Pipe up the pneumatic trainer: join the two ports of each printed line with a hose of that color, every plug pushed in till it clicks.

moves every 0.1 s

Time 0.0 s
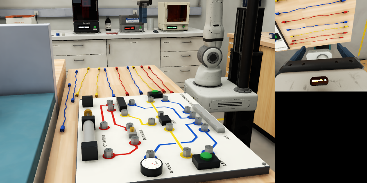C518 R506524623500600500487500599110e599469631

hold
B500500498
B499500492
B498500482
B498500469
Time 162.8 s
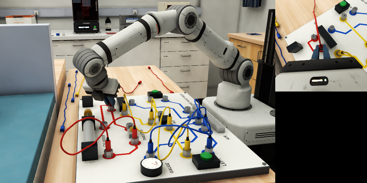C518 R476585488520577561595501468012e537513501

hold
R500511501
R501506501
R501502501
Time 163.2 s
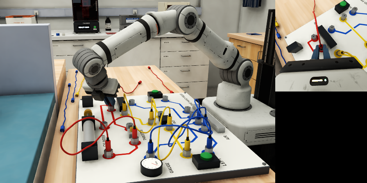C518 R476585488520577561595501468012e537513501

R501499500
R501498500
hold
hold
R500499500500500500510
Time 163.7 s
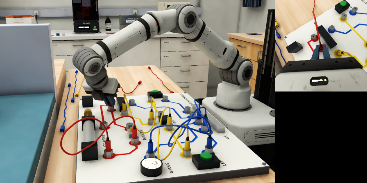C518 R476585488520578560595500468012e538512502

hold
hold
hold
R499498498
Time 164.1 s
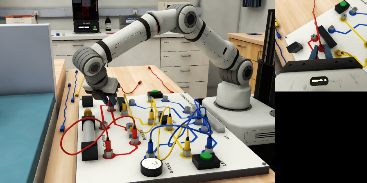C518 R476584488520577560595500468022e538512501

R498494494500499499500
R496486489499496499500
R495479486498493498500
R494472487497488497500
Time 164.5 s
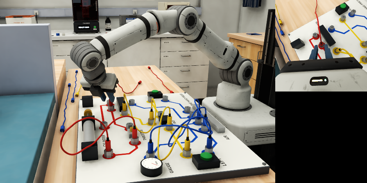C518 R474579484518578560596498473022e538514500

R494469490496483495500
R497467496496478493500
R499469503496475491500
R501475510497474489500
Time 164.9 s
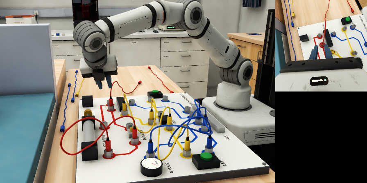C518 R472565481508580559599487504022e542508501

R503482516499474487500
R505489522501475485500
R507495527502476484500
R508500531503477482500
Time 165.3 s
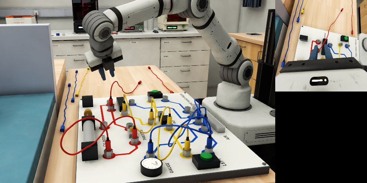C518 R474560490502579561586467539022e548499507

R509503533504478481500
R509506534504479481500
R510506536503479481500
R511506536503479480500
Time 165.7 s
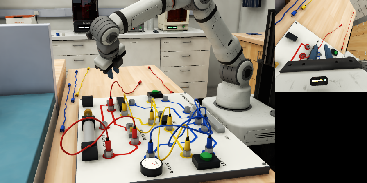C518 R478562505503575566557444561022e552492513

R510507535503480479500
R510508535503480479500
R510507536502480479500
R511506536501480478500
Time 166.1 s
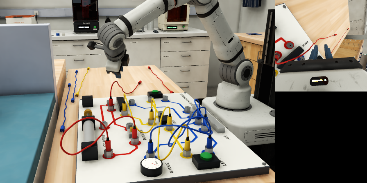C518 R483566521505571570516430569022e555488519

R510507536501481478500
R510508536501481478500
R510507536501481478500
R511507536500481478500
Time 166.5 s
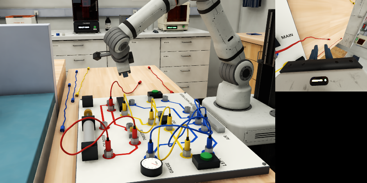C518 R487569536507568573473431567022e557485526

R510508536499481477500
R511508537499482477500
R511508537499482477500
R511507537499482477500
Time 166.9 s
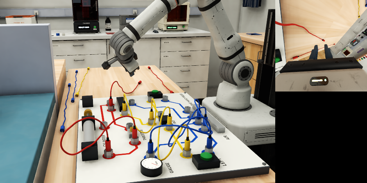C518 R492573552510566574435448555022e559482532

R511508537498483477500
R511509537497483477500
R510509537497483477500
R510510535497485479500
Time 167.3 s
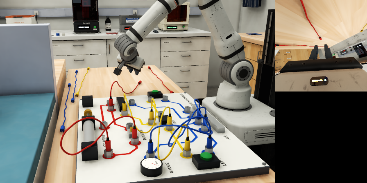C518 R496576568513565575410477536022e560481538

R509513532497487482500
R508514526498490487500
R506514519499493491500
R503511512499496495500
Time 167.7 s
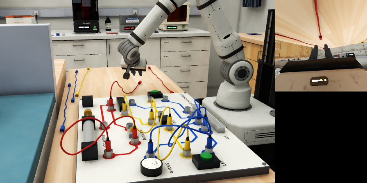C518 R500582580515564575402498522022e558482542

R501507506
R501503502500500499500
hold
R500500500
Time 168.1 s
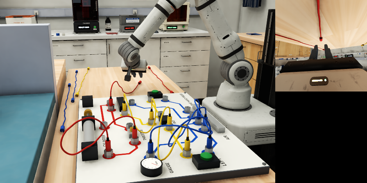C518 R500584582516564575402500521022e557482543

hold
hold
hold
R502504507
R503508515500502500500
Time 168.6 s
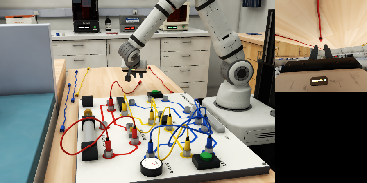C518 R500585584516564575402500521022e557482543

R505513521500503500500
R505516521500503500500
R504517515
R502516508
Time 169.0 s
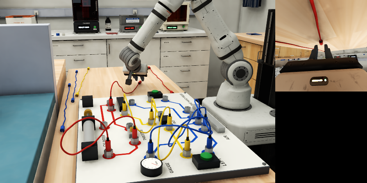C518 R502591591519564574403500525022e553485547

R501513502
R500510501
R500506500
R500502500
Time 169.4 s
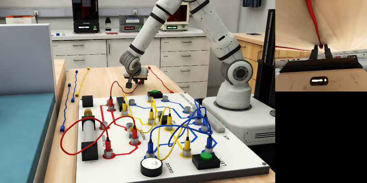C518 R502595591519564575403500524022e550487547

R500502500500501500478
hold
hold
hold
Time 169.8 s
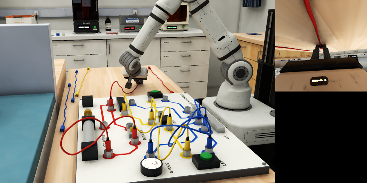C518 R502595591519564575403500525013e550487547

hold
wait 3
R500498499499500500500
R500492497498500501500
R500481491497499501500
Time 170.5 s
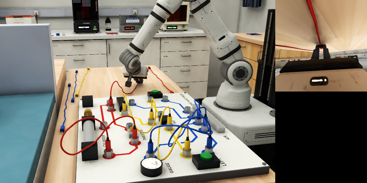C518 R502593590519565573403500525012e551486547

R500474483495499501500
R499470473493500501500
R498469465490500501500
R497470459488499502500
